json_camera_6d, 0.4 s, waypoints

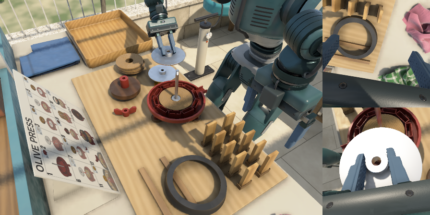R 27 -214 885, 26 97 -1, -94 25 -24, 33. L 234 34 508, 1 70 71, 51 61 -61, 110. Base. Camera 694, -1 -70 -71
{"right": {"position": [0.027, -0.214, 0.885], "rotation": [0.230, -0.077, -0.970, -0.937, 0.250, -0.242], "gripper": 0.033}, "left": {"position": [0.234, 0.034, 0.508], "rotation": [0.861, -0.370, 0.348, 0.508, 0.611, -0.607], "gripper": 0.110}, "base": [0.000, 0.000, 0.000]}

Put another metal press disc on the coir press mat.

{"right": {"position": [0.046, -0.187, 0.799], "rotation": [0.227, -0.081, -0.971, -0.938, 0.250, -0.240], "gripper": 0.000}, "left": {"position": [0.234, 0.034, 0.508], "rotation": [0.861, -0.370, 0.348, 0.508, 0.612, -0.607], "gripper": 0.110}, "base": [0.000, 0.000, 0.000]}
